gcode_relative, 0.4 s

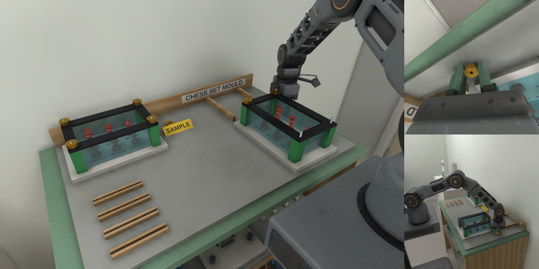R 560 -241 30, 1 0 -100, -93 36 -1, 26. Base. Camera 11 418 495, 70 -41 -58, -52 -85 -1

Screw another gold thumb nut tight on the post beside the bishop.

G91 G1 X-2.5 Y0.5 Z34.8 A0.0 B0.0 C4.6 S0.0
